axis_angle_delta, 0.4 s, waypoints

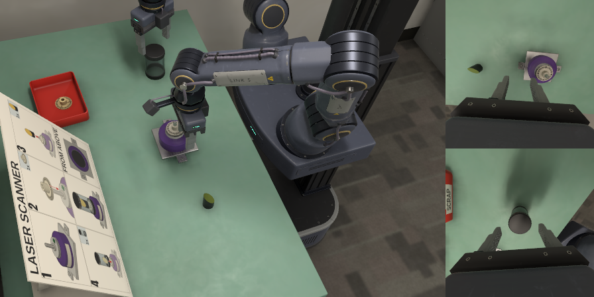R 403 -177 123, 0 0 -100, -87 -48 0, 80. L 414 140 108, 1 0 -100, 1 -100 0, 46. Base. Camera 640 760 1014, -27 -51 -82, -93 35 9

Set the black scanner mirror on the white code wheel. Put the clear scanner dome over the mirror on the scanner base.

right position: 0.0 0.0 0.0
left position: -1.4 13.6 -2.3; rotation: 0.88 0.48 -0.03 0.2
base: 0.0 0.0 0.0
